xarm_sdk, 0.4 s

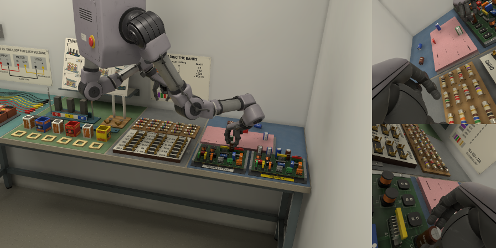R 505 -203 43, 0 4 -100, 8 100 4, 31, tips 15 24 124, 22 69 125, 5 71 125, -12 42 58, -28 39 53. L 370 214 159, 0 1 -100, -82 57 0, 21, tips 15 -21 124, 23 -71 125, 5 -43 74, -11 -40 66, -27 -37 59. Base. Camera -557 -1312 844, 53 74 -42, 82 -57 3
right.set_servo_cartesian([504.5, -202.9, 42.9, 177.5, -0.5, 175.6])
right.set_gripper_position(274)
right.move_thumb(14.8, 24.0, 123.7)
right.move_index(22.5, 69.1, 124.9)
right.move_middle(5.0, 70.7, 125.0)
right.move_ring(-11.6, 41.8, 58.2)
right.move_little(-27.5, 39.2, 52.6)
left.set_servo_cartesian([370.0, 214.4, 158.8, 179.8, 0.6, -124.6])
left.set_gripper_position(188)
left.move_thumb(15.5, -20.8, 124.2)
left.move_index(22.6, -71.0, 125.1)
left.move_middle(5.0, -43.0, 73.8)
left.move_ring(-11.3, -39.9, 65.8)
left.move_little(-27.0, -37.4, 59.0)
base.move(0.0, 0.0, 0.0)

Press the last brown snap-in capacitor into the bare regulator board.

right.set_servo_cartesian([504.9, -202.9, 51.9, 177.5, -0.4, 175.6])
right.set_gripper_position(312)
right.move_thumb(14.8, 22.0, 123.7)
right.move_index(23.0, 71.8, 124.9)
right.move_middle(5.0, 72.3, 125.0)
right.move_ring(-11.6, 40.6, 65.2)
right.move_little(-27.3, 37.4, 58.9)
left.set_servo_cartesian([370.0, 214.4, 158.4, 180.0, 0.6, -124.5])
left.move_thumb(15.5, -21.3, 124.1)
left.move_index(22.1, -71.1, 125.0)
left.move_middle(5.0, -43.0, 73.9)
left.move_ring(-11.4, -39.9, 65.9)
left.move_little(-27.4, -37.9, 58.3)
base.move(0.1, 0.0, 0.0)
